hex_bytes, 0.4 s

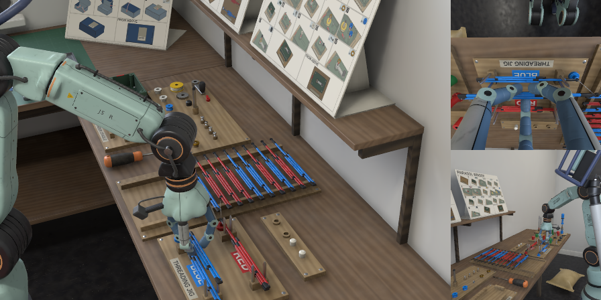R -97 867 1032, 7 100 0, 15 -1 99, 17, tips 0 -15 146, 13 6 145, -18 10 148. Base. Camera 952, -2 53 85, 100 4 0

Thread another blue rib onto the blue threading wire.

7FC8017B4800800800FC8800800800800800800800800800800800800
